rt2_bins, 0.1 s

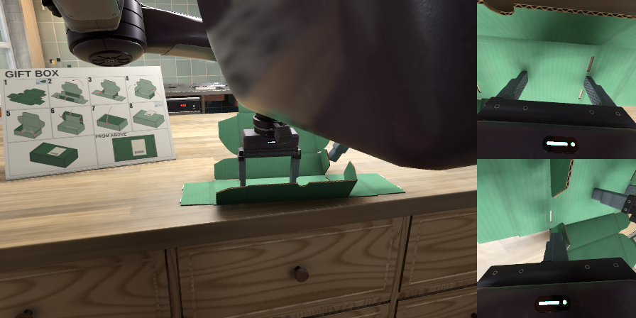R 481 -243 59, 35 36 -86, 6 91 41, 0. L 471 -71 16, 11 -3 -99, 23 97 0, 99. Base. Camera -106 181 268, 91 -29 -30, -31 -95 -2

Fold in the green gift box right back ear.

0 120 123 130 118 128 151 255 128 128 128 128 128 128 26 128 128 128
